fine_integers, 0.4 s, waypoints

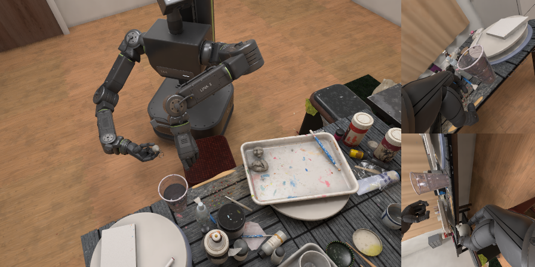R 539 85 18, -39 79 47, 39 61 -69, 11, tips 13 27 104, 12 63 106, 5 37 54, -9 36 47, -19 35 43. L 611 260 99, 3 1 -100, -80 -60 -3, 13, tips 14 -21 91, 14 -58 92, 5 -37 63, -8 -34 55, -18 -33 50. Camera 1023 529 859, -56 -27 -78, -35 93 -8
53945,8541,1790,-9133,-5802,-1836,1097,1257,2672,10447,1208,6315,10552,515,3743,5358,-891,3631,4742,-1869,3468,4308,61106,25959,9880,-27880,13910,-282,1345,1382,-2119,9076,1418,-5794,9173,533,-3654,6272,-842,-3392,5542,-1832,-3314,5022

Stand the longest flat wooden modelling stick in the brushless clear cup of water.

53949,8545,1748,-9128,-5803,-1837,0,1389,3481,10232,1306,5445,10439,511,3746,5438,-905,3647,4723,-1845,3467,4301,63118,29108,2024,-28381,13448,-21,1338,1386,-2111,9077,1365,-5763,9196,533,-3656,6284,-843,-3390,5467,-1802,-3344,4988
